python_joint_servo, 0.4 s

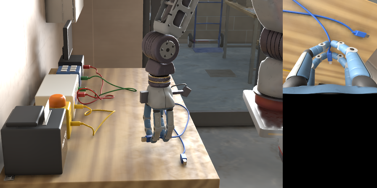R joints -32 31 123 1 26 -82, 671 241 40, -1 0 -100, -41 91 0, 0, tips 18 -6 147, 18 10 148, -18 10 146, -18 -13 146. Torso joints 387. Base. Camera 635 1332 536, 7 -94 -32, -100 -8 1
arm.servo_j([-0.562, 0.533, 2.154, 0.010, 0.458, -1.439])
arm.gripper.move(0.000)
arm.move_thumb(0.018, -0.006, 0.147)
arm.move_index(0.018, 0.010, 0.148)
arm.move_middle(-0.018, 0.010, 0.146)
arm.move_ring(-0.018, -0.013, 0.146)
torso.move(0.387)
base.move(0.000, 0.000, 0.000)

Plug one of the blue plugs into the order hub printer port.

arm.servo_j([-0.558, 0.595, 2.147, 0.012, 0.403, -1.359])
arm.move_thumb(0.019, 0.021, 0.128)
arm.move_index(0.018, -0.031, 0.118)
arm.move_middle(-0.018, -0.028, 0.120)
arm.move_ring(-0.018, 0.025, 0.121)
